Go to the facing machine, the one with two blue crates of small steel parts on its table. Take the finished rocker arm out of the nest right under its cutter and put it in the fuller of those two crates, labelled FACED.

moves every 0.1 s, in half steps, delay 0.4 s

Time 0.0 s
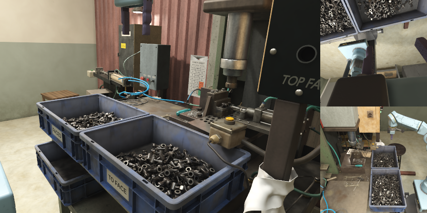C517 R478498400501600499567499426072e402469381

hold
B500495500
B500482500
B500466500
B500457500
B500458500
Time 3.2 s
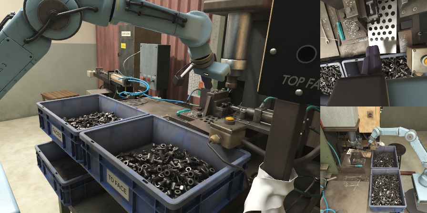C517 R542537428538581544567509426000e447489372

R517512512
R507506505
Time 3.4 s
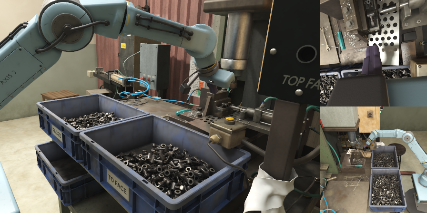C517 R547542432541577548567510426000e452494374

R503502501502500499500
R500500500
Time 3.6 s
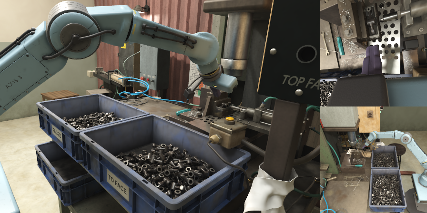C517 R551544435543575550567510427000e455498375

hold
R501502502
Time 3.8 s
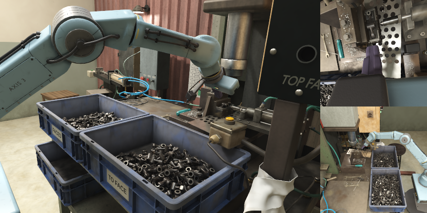C517 R552545436543574551567511427000e456500376

R510508511
R520516521
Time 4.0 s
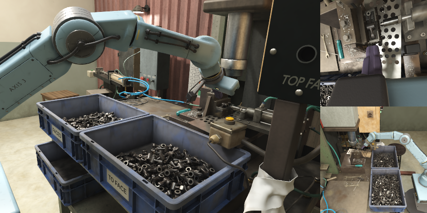C517 R552545436544574551567511427000e457501376

R526522529
R525522532
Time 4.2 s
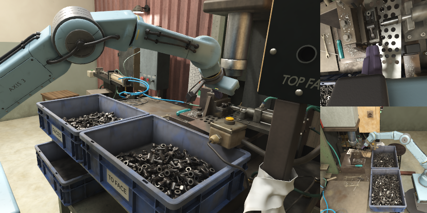C517 R552545436544574551567511427000e457500376

R523522527
R518524522
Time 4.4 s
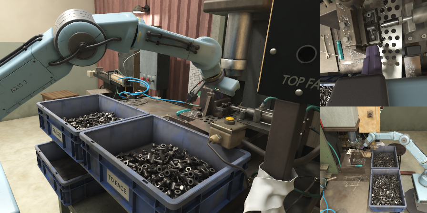C517 R554546438544574551567511427000e457502377

R510520515
R501516511
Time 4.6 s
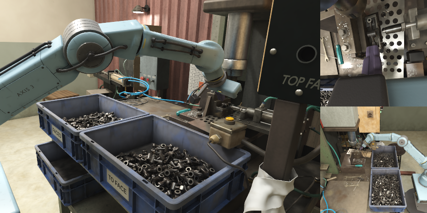C517 R557549441544574551567511427000e460506380

R497510504
R499510503500500500515
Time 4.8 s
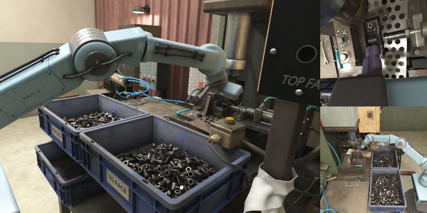C517 R559551444544574551567511427000e462511383

hold
hold
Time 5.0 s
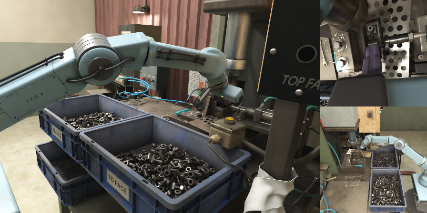C517 R560553446544574551568511427000e463513385

R500512500
hold
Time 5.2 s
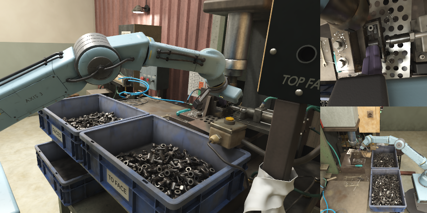C517 R559554446544574551567511427000e463513385

hold
hold
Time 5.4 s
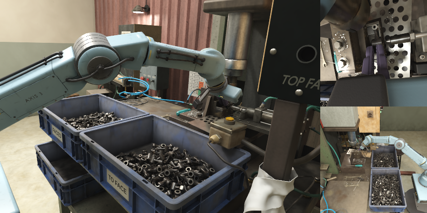C517 R559553446544573551568510427009e463513385

R500504500
R502506499500500500485
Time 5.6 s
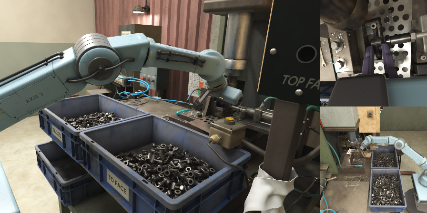C517 R559555446544574551568510427015e463513385

R502508499
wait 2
R499506503
hold
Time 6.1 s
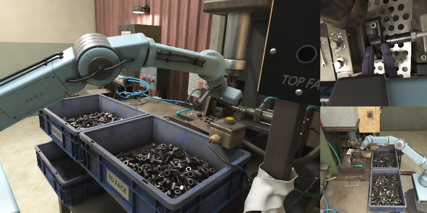C517 R559555446544574551568510427015e463513385

hold
hold
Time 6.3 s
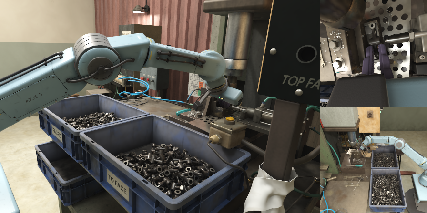C517 R560555445544574551567510427009e463513385

R498500501
R497494499
R498484496
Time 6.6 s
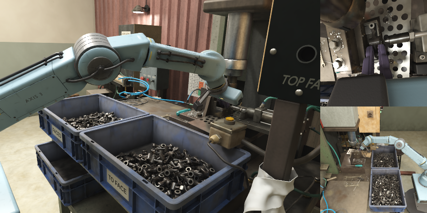C517 R560555446544574551567510427009e463513385

R498474492
R487470484
R474472475
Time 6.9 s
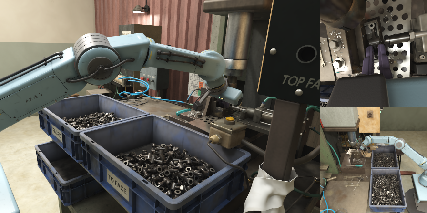C517 R559555446544574551567510427009e463513385

R455470464e468436451
R440472461498498501500
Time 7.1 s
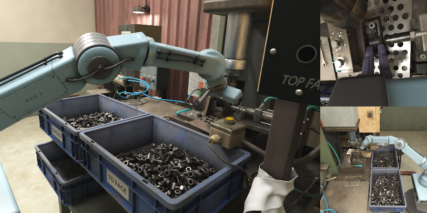C517 R559554445544574551567511427009e463513385

R418472467496496502500
R401476478493496504500
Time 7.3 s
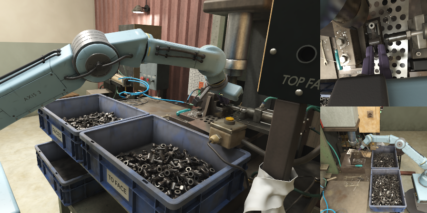C517 R558551444544574551567511427009e462510383

R393482492491494505500
R393490505489494505500
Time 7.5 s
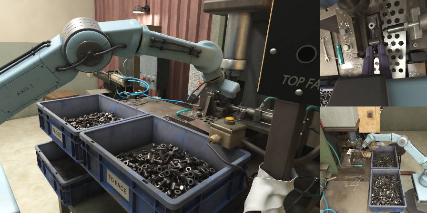C517 R554548440544574551567511427009e458503378

R393496518489494505500
R390500527489492505500
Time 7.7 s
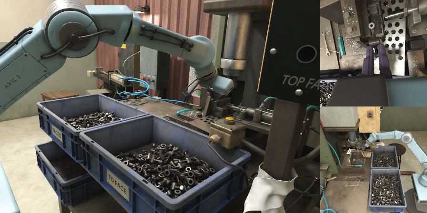C517 R545545436543575551568510428009e452495373

R396506533488492506500
R397508536488494506500
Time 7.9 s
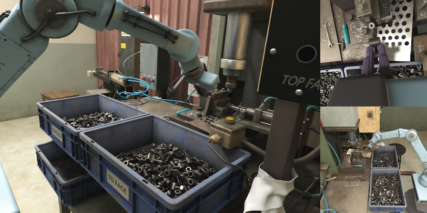C517 R534543435541577549569509428009e444486370

R396510542488494506500
R399510540488492506500
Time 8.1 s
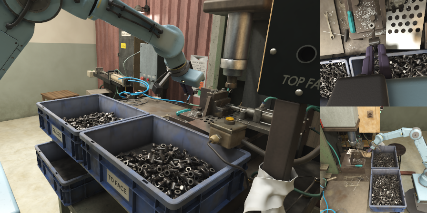C517 R522542436539579547570507429009e436480371

R399512540489492505500
R396514539489494505500
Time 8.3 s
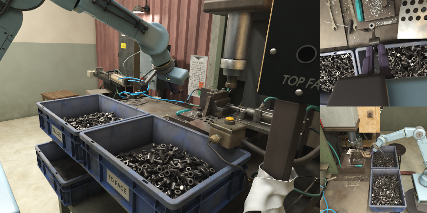C517 R511543439536582545572506431009e429475372

R396516539489494505500
R400518537488494504500
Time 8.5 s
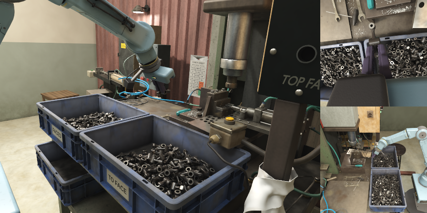C517 R499544444533584542574504432009e422472375

R401522535490494503500
R400530533493496504500
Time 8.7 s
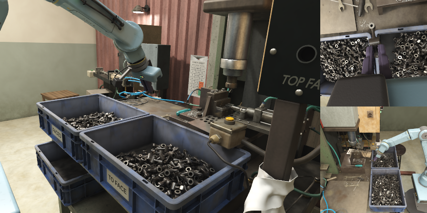C517 R488545448531587539576503435009e416470378

R412548525
R422566519498498501500
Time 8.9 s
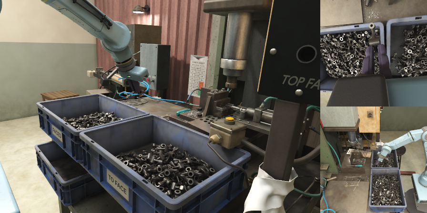C517 R477547452528589536577502436009e411468380

R446576512
R467580506
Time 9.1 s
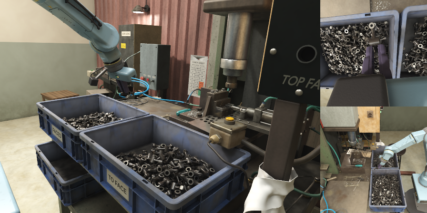C517 R466549456527590533578500438009e406467382

R483570502
R494556501
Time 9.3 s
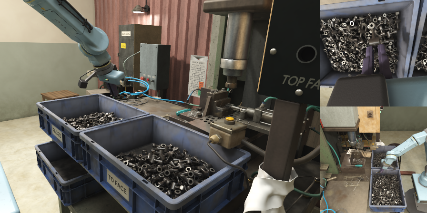C517 R456554459526591532578500438009e403466384

R497544499
R500530500
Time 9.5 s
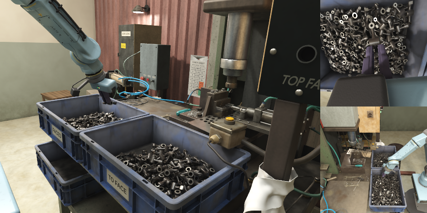C517 R449562460525591532579500439009e403467388

R500514500
hold
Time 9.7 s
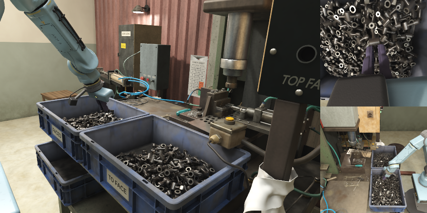C517 R447570460525591532579500439009e405468392

hold
R500500500
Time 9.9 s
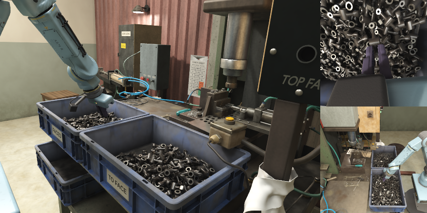C517 R447575460525591532579500439009e406470395

R500506500
R500510500
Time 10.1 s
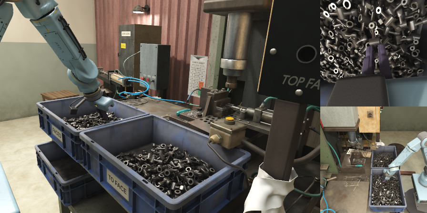C517 R447577461525591532579500439009e407470397

R500512500
R500510500
R500510500
